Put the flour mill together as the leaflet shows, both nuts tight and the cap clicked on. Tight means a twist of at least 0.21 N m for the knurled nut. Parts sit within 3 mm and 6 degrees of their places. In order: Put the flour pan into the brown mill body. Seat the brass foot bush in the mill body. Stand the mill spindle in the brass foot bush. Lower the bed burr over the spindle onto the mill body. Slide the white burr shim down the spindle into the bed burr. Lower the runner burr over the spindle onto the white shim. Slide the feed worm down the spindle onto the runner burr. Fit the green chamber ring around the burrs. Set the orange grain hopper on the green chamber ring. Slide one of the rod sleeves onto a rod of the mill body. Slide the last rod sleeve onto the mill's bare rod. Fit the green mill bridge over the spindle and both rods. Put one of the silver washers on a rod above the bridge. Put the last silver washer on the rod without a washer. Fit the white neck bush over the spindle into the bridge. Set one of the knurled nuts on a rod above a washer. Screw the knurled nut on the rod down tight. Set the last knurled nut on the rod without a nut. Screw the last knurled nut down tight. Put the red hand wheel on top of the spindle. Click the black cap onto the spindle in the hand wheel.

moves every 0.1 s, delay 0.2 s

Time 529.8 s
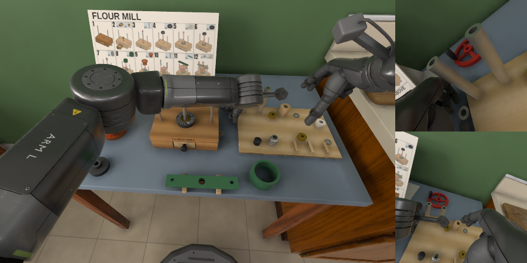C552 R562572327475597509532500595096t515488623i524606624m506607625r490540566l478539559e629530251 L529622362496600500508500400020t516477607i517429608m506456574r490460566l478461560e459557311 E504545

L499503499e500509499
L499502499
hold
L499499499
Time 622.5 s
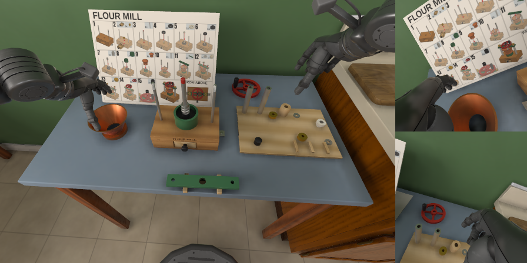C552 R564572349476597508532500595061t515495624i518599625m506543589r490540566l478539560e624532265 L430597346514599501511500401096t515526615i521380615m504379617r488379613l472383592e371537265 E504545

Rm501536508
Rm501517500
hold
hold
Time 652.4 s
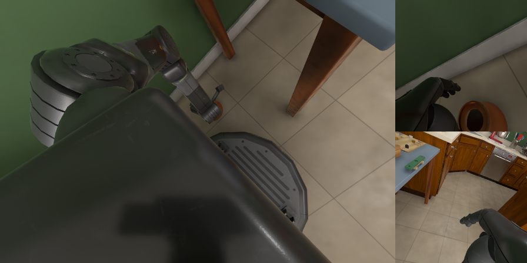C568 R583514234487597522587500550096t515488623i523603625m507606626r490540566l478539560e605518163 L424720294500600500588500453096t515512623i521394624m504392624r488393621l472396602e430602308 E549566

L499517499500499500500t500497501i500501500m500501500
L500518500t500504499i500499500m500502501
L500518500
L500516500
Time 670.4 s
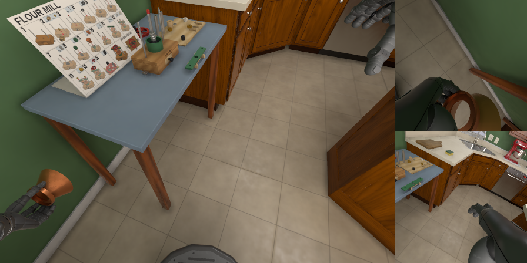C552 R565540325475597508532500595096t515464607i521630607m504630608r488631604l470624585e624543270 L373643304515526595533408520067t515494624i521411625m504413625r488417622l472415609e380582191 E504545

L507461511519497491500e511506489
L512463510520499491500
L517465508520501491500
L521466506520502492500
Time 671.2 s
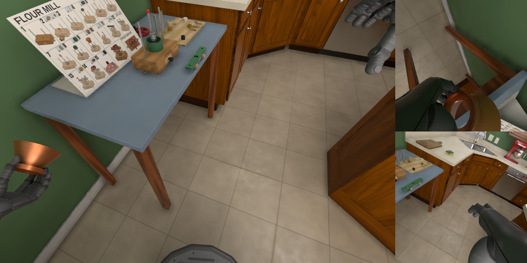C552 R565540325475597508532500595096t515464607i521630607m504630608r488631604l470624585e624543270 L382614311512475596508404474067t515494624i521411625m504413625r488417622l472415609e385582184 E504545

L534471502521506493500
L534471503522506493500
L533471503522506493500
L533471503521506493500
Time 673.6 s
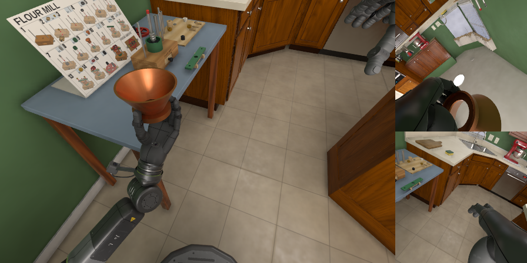C552 R565540325475597508532500595096t515464607i521630607m504630608r488631604l470624585e623543269 L480567322502400508463492407066t516493624i521412625m504414625r487417621l472415609e425630239 E504545

L537494507504502499500e516496536
L526495505503501499500t499480499e512495527
L515496502e507497516
L507497500501500500500e504498507
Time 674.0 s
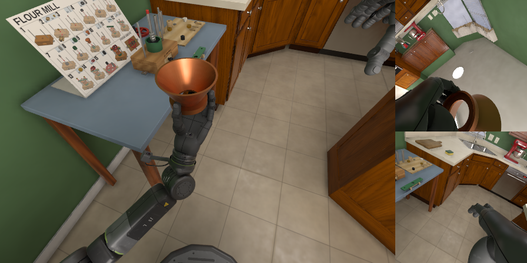C552 R565540325475597508532500595096t515464607i521630607m504630608r488631604l470624585e623543269 L495565325500400502461498408066t516493624i521412625m504414625r487417621l472415609e432630250 E504545

L501498499
hold
hold
hold
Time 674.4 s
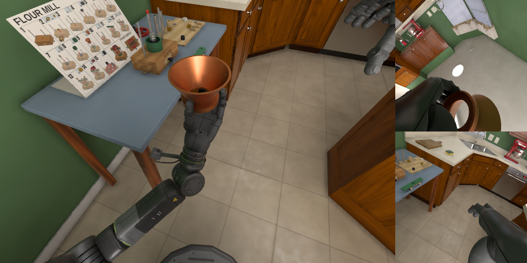C552 R565540325475597508532500595096t515464607i521630607m504630608r488631604l470624585e623543269 L500564325500400500461500408066t515493624i521412625m504414625r487417621l472415609e434629254 E504545

hold
hold
L498498499
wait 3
R492497499t500502502i500496503m500498502r500498502l501497503e498495502
R482496499500499499500t500505505i500493506m500495505r500495505l502495506e495485504
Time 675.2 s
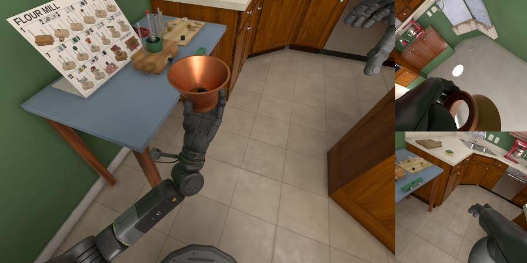C552 R565540325475597508532500595096t515464607i521630607m504630608r488631604l470624585e623543269 L499564325500400500461500408066t515493624i521412625m504414625r487417621l472415609e434629254 E504545

R467493499500498497500i500493505l501495505e489474510
R456490499500498496500t500504503i500494504m500495504r500495504e482464513 L498499499e501501500
R448488499500498496500t500503502m500495503r500495504e475455515
R445489499500498496500t500503502e471453514
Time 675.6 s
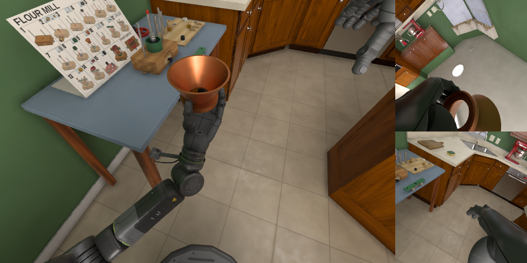C552 R559539325476597508531500595096t515468611i521624612m504626612r488627608l471618591e621538271 L499564325500400500461500408066t515493624i521412625m504414625r487417621l472415609e434629254 E504545

R444491498500497496500t500503502e466459517
R444492498500497497500t500501501i500499501e463462516
R445495498500498497500i500500501e460469518
R447498499501498497500t500502501i500499501m500499501e459477519
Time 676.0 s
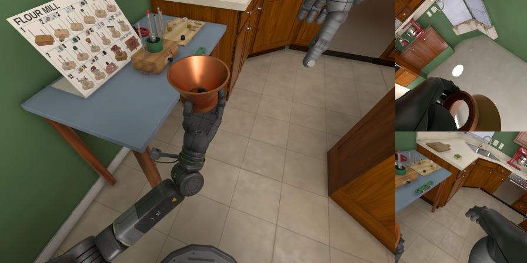C552 R538536325482598507527498596096t515472614i521621614m504621615r488622612l471618591e607519279 L499564325500400500461500408066t515493624i521412625m504414625r487417621l472415609e434629254 E504545

R448501499501498497500t500501500i501500500m500500501l501500501e457483520
R448502499500498498500
R449503498500499498500l500501500
R451504498500499498500
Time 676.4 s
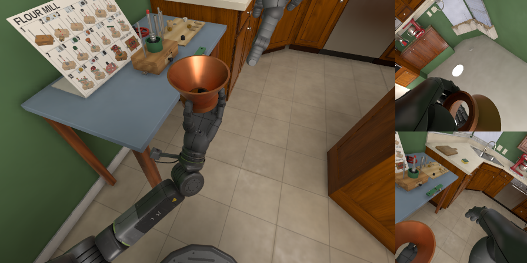C552 R520535325486599507525497597096t515473614i521620615m504621616r488622612l471618591e595512284 L499564325500400500461500408066t515493624i521412625m504414625r487417621l472415609e434629254 E504545

R460508498501499498500
R471511499t501499500
R484513498501499500500l500501499 L500498499
R494512498
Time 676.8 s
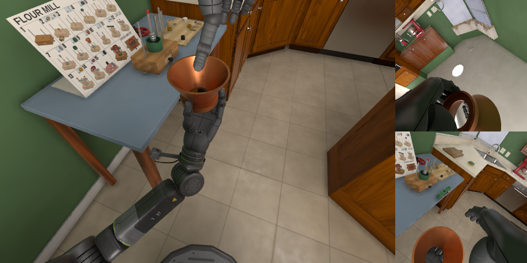C552 R501538325489599506524496597096t514473614i521620615m504621616r488622612l472617592e577508290 L499564325500400500461500408066t515493624i521412625m504414625r487417621l472415609e435629254 E504545

R500508499
R501503499
hold
hold
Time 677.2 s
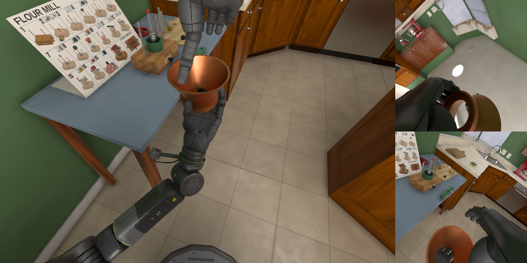C552 R499542325489599507523496597096t515472614i521620615m504621616r488622612l472617592e576509292 L499564325500400500461500408066t515493624i521412625m504414625r487417621l472415609e434629254 E504545

hold
hold
R500499498
R499498497
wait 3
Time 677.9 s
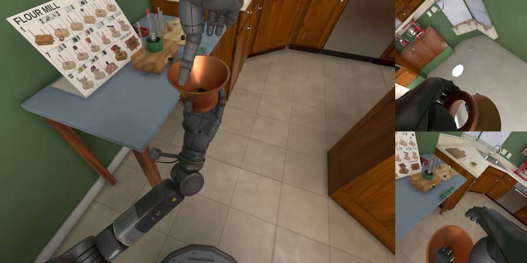C552 R499542324489599507523496597096t515472614i521620615m504621616r488622612l472617592e576509291 L499564325500400500461500408066t515493624i521412625m504414625r487417621l472415609e434629254 E504545

R500504499t500502501i500498501m500498501r500498501l500499501
R500509499t500504502
R501515500499500500500t500502501
R501516500t500503501m500499500
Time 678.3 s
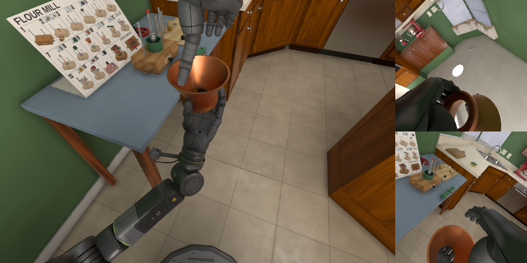C552 R498543324489599507523496597096t515474615i521619616m504620617r488620613l472617593e576510292 L499564325500400500461500408066t515493624i521412625m504414625r487417621l472415609e434629254 E504545

R501517500t500506503i499497502m500498501
R500517500t500508504i499496502m500497501
R500515499t500497499i500501500m500501500
R500511499
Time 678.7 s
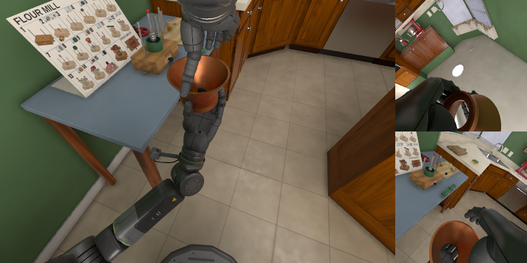C552 R499550325489599506523497597096t515480618i521616617m504618618r488620613l472616593e577513293 L499564325500400500461500408066t515493624i521412625m504414625r487417621l472415609e434629254 E504545

R500506499
hold
hold
Rt500502501i500496502m500497502r500498502l500497503
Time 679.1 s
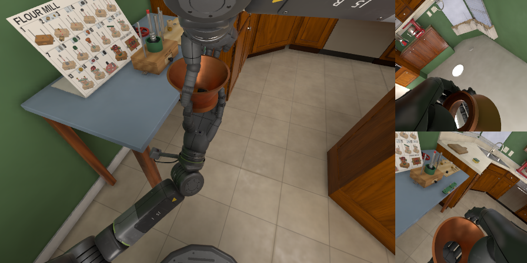C552 R499553325489599506523497597096t515475616i521619616m504620617r488620613l472616593e577514294 L499564325500400500461500408066t515493624i521412625m504414625r487417621l472415609e434629254 E504545

Rt500505503i500494504m500494504r500496503l500495504
R500499499r500495503l500495504
Ri500495503m500494503r500495503l500495504
Ri500494504m500495503r500495503l500495504
Rt500502501i500499500m500495503r500496503
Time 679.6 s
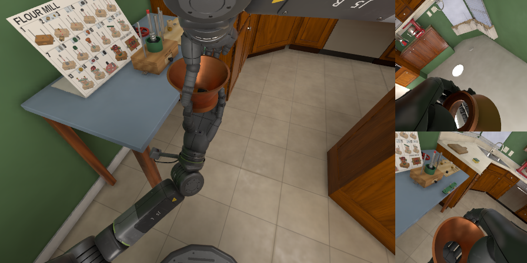C552 R499553325489599506523497597096t515479618i521614620m504614621r488615616l472611597e577514294 L499564325500400500461500408066t515494624i521412625m504414625r487417621l472415609e434629254 E504545

Rt500503502m500495503r500496503l500494504
Rt500501500m500495501r500495503l500494503
Rm500495501r500494502
Rt500505502i500499501m500499500l500501500
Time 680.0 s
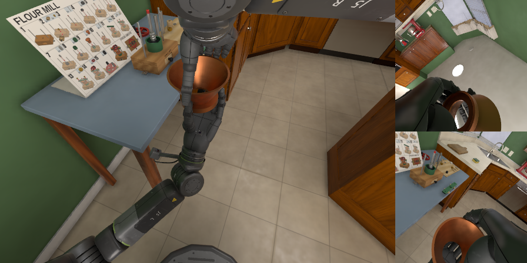C552 R499553325489599506523497597096t515480619i521613620m504608625r488610620l472604602e577514294 L499564325500400500461500408066t515494624i521412625m504414625r487417621l472415609e434629254 E504545

Rt500510504i500496502m500499501 Lt501479499i498512500r502504500
Rt500515505i500493503m500497501
Rt500515504m500495501r500498501
Rt499513503i499492503m500494501r500497501
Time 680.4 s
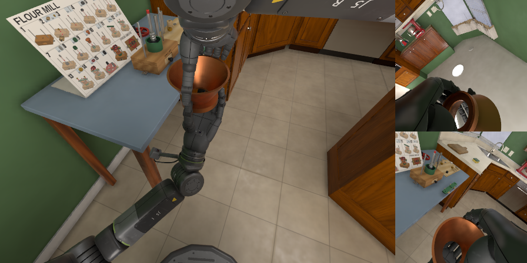C552 R499553325489599506523497597096t515483621i521613620m504608625r488606621l472604603e577514294 L499564325500400500461500408066t515494624i520412625m504414625r488417621l472415609e434629254 E504545

Rt498512503
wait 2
Lt500490500i499506500m500503500r500502500
Rt497512503i500492503 Lt501500500i500501500m500501500r500501500
Lt500501500i500499500m500499500r500499500l500499500
Lt500501500i500499500m500498500r500498500l500498500
Lt499502500i500499500m500498500r500497500l500497500
